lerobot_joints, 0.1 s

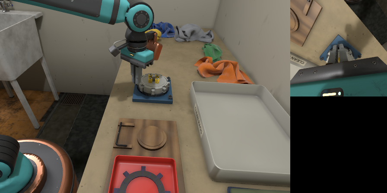R joints 3 -3 110 0 74 -32, 613 -33 100, 0 0 -100, -48 88 0, 8. Camera 421 -573 460, 31 73 -61, 93 -37 4
{"j1.pos": 3.5, "j2.pos": -3.2, "j3.pos": 109.5, "j4.pos": 0.1, "j5.pos": 73.7, "j6.pos": -32.4, "grip.pos": 7}

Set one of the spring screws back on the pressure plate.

{"j1.pos": 2.8, "j2.pos": -2.1, "j3.pos": 106.9, "j4.pos": 0.0, "j5.pos": 75.2, "j6.pos": -67.1, "grip.pos": 0}
